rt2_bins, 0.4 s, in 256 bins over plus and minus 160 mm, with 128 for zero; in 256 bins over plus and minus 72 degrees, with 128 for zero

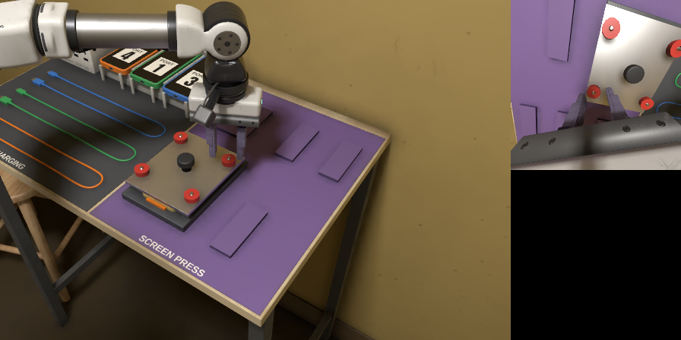R 749 -27 917, 0 0 -100, -39 92 0, 36. Base. Camera 217 -361 1471, 64 33 -69, 48 -87 3

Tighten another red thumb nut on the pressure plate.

0 130 161 131 128 127 205 171 128 128 128
